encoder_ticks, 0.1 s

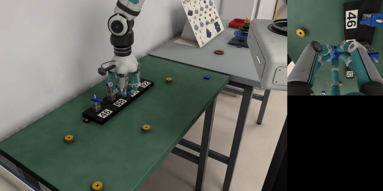R joints 3 46 106 -1 28 80, 555 -43 110, 1 1 -100, 14 -99 -1, 21, tips 0 -17 146, 17 -6 146, 10 15 146, -12 17 146, -19 -6 146. Torso joints 870. Base. Camera 295 741 599, 20 -83 -53, -97 -22 -2
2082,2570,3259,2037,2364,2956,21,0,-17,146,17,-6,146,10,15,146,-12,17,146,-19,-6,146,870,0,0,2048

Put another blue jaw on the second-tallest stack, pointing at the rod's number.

2136,2548,3223,2028,2425,3130,7,0,-2,137,-4,1,132,-2,-4,132,2,-2,132,3,2,133,870,0,0,2048
